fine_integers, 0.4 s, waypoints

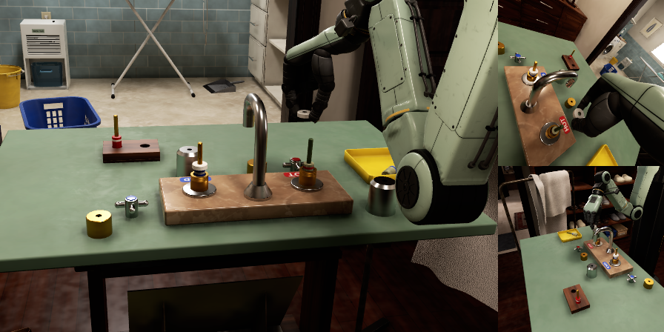R 474 -102 971, 0 0 -100, 97 25 0, 10, tips 20 36 149, 21 76 150, 8 54 76, -13 52 67. Base. Camera -302 558 1278, 76 -53 -39, -55 -83 4
47426,-10185,97065,-19197,-24818,-32,1007,1977,3576,14851,2064,7586,15034,818,5399,7571,-1347,5209,6703,0,0,0

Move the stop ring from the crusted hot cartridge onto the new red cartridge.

61409,-2646,95779,-19195,-24944,175,0,2069,4730,14578,2209,6499,14744,812,5320,7635,-1346,5218,6705,10,6,-4
